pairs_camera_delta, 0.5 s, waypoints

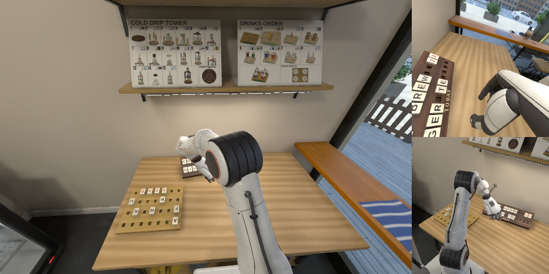R 21 230 879, -6 63 77, 95 28 -16, 27, tips 21 33 176, 22 101 178, 9 62 103, -14 57 94, -30 56 84. Base. Camera 805, 0 -83 -56

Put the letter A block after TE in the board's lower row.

position x=-79 y=+59 z=-83 rotation rx=-4.1 ry=-31.8 rz=-36.9 grip=+1 thumb thumb_x=+0 thumb_y=+0 thumb_z=+0 index index_x=+0 index_y=+0 index_z=+0 middle middle_x=+0 middle_y=+0 middle_z=+3 ring ring_x=+0 ring_y=+0 ring_z=+0 little little_x=+0 little_y=+0 little_z=+0 | base forward=+0 left=+0 turn_left=+0.0
